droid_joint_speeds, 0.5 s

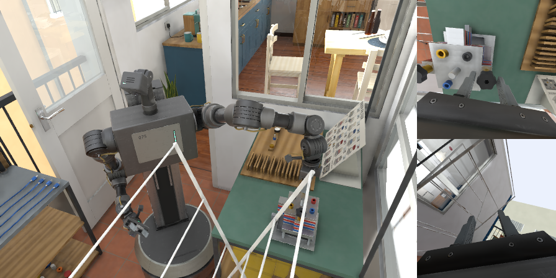R joints -33 -4 0 109 -21 47 116, 344 -174 785, 81 19 55, -31 -67 68, 50. L joints 121 3 114 84 68 34 -137, 526 521 965, 0 0 -100, -65 76 0, 47. Torso joints 624. Base. Camera 1220 -91 1862, -77 23 -59, 33 94 -6

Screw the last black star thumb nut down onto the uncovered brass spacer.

[0.00, 0.00, 0.00, 0.00, 0.00, 0.00, 0.00, 0.54, 0.18, 0.07, 0.32, 0.08, -0.43, 0.16, 1.75, 0.58, 0.001, 0.000, 0.000, 0.000]
